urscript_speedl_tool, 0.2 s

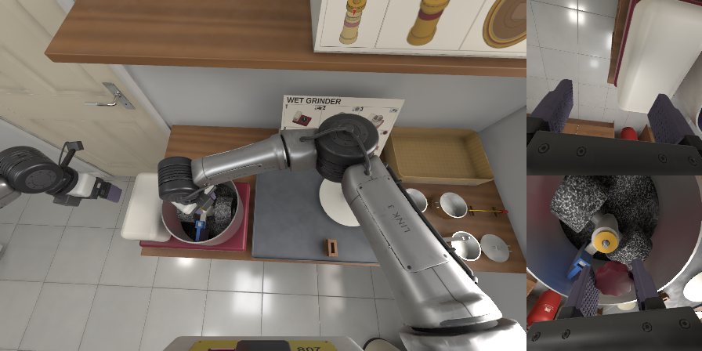R -170 555 139, 1 100 0, 60 0 80, 42. L -459 540 155, 0 100 0, 100 0 -5, 94. Base. Head 0 69. Camera 1672, 0 93 36, 100 0 0

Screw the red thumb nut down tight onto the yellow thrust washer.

speedl(in_tool([0.063, -0.030, 0.065, 0.04, 0.01, -0.07]), a=5) # right
rq_move(167) # right
speedl(in_tool([0.000, 0.000, 0.000, 0.00, 0.00, 0.00]), a=5) # left
rq_move(1) # left
set_base([0.000, 0.000, 0.00])
set_head([0.00, 0.00])
